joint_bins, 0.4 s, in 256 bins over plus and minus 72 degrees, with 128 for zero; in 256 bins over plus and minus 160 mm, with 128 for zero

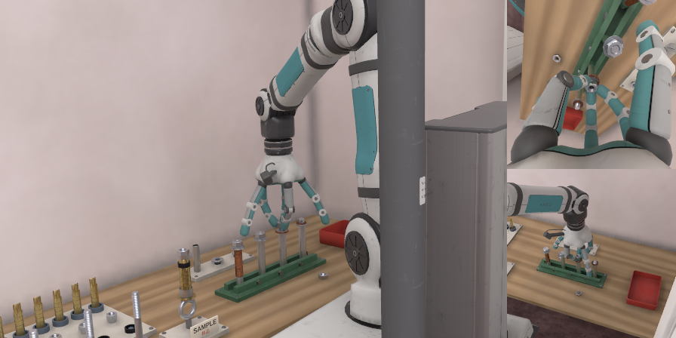R joints 27 1 119 0 60 3, 430 -190 939, 0 0 -100, 86 -51 0, 15, tips 0 -15 146, 93 -30 143, 9 13 147, -9 12 146, -89 -29 145. Torso joints 538. Camera -417 850 1337, 65 -73 -20, -76 -65 -5

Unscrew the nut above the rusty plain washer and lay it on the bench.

128 128 128 128 128 47 1 128 128 128 127 128 129 128 128 128 128 128 128 128 128 128 128
